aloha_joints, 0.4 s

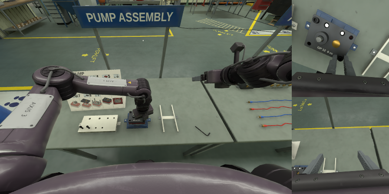R joints 119 87 -93 136 -75 -12 -46, 477 -298 367, 70 6 -71, 8 -100 0, 92. L joints 89 12 -107 96 -73 -3 13, 413 0 85, 0 0 -100, 34 -94 0, 18. Torso joints 849. Base. Camera 131 -5 674, 62 -2 -78, -4 -100 0
[1.545, 0.217, -1.873, 1.677, -1.266, -0.057, 0.233, 0.16, 2.078, 1.524, -1.615, 2.377, -1.310, -0.204, -0.806, 0.83, 0.849, 0.000, 0.000, 0.000]

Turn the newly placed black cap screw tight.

[1.543, 0.216, -1.880, 1.674, -1.258, -0.056, 1.125, 0.16, 2.073, 1.526, -1.620, 2.379, -1.304, -0.210, -0.808, 0.83, 0.851, 0.000, 0.000, 0.000]
